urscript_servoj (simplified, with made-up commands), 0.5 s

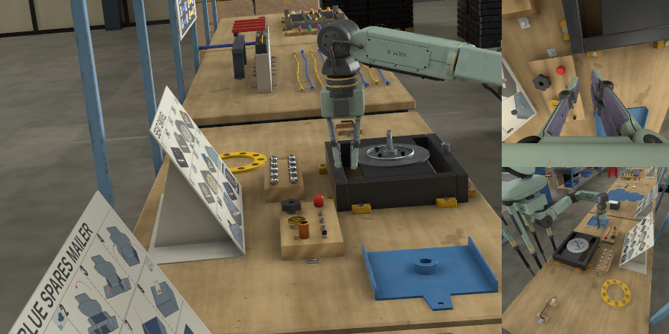R joints -77 103 76 104 73 100 68, 660 180 133, 0 -1 -100, -99 15 0, 20. Torso joints 619. Base. Camera 797 1758 614, 4 -96 -29, -100 -1 -9
servoj([-1.3372, 1.7955, 1.3256, 1.8162, 1.2793, 1.7454, 1.1903])
rq_move(213)
set_torso([0.619])
set_base([0.000, 0.000, 0.0000])

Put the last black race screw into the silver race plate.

servoj([-1.2995, 1.7687, 1.4533, 1.4254, 1.3898, 1.7183, 1.8923])
